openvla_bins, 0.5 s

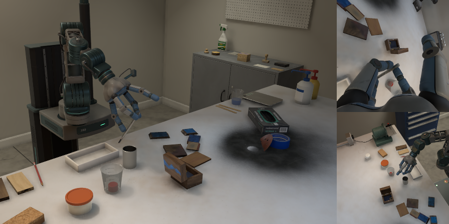R -118 11 1264, 62 79 -3, -30 20 -93, 4, tips 0 -11 158, 102 0 154, 0 13 158, -77 0 163. Camera 1592, 4 -93 -36

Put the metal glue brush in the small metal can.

142 133 122 143 149 108 0 128 128 128 128 128 128 128 128 128 128 128 128
